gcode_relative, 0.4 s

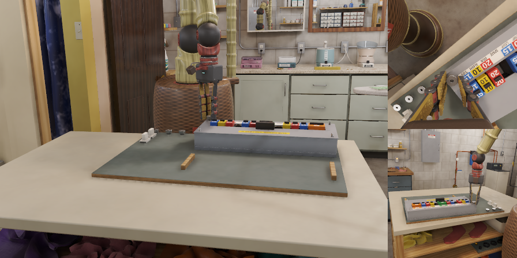R 451 3 97, 0 0 -100, 84 54 0, 26. Camera 1852 -234 410, -96 12 -25, 13 99 -3

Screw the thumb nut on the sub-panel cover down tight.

G91 G1 X-1.0 Y0.2 Z0.4 A0.2 B-0.2 C-38.1 S10.9
